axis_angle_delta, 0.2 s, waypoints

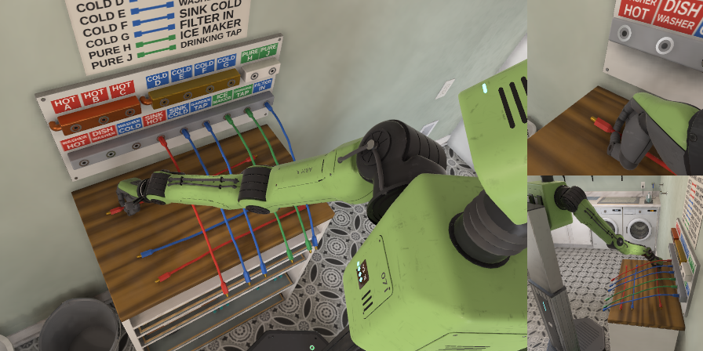R 598 -410 870, 25 18 -95, 60 -80 0, 0, tips 18 38 106, 19 54 108, 6 43 67, -10 41 59. Base. Camera 341 200 1904, -11 -59 -80, -99 2 13

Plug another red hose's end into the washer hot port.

position: 0.0 0.1 2.1; rotation: -0.91 -0.41 0.00 0.7; thumb: 0.1 1.5 -0.8; index: 0.3 -1.5 -0.9; middle: 0.0 0.0 -0.3; ring: 0.0 0.1 -0.3
base: 0.0 0.0 0.0
